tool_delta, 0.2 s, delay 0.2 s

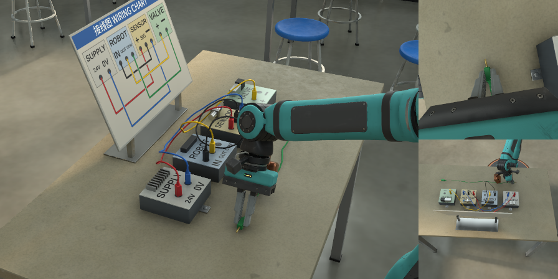R 79 813 928, -17 91 -39, -92 0 40, 12. Camera 835, 0 54 84, 100 -1 0

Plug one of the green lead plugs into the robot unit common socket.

R497490438494493484488
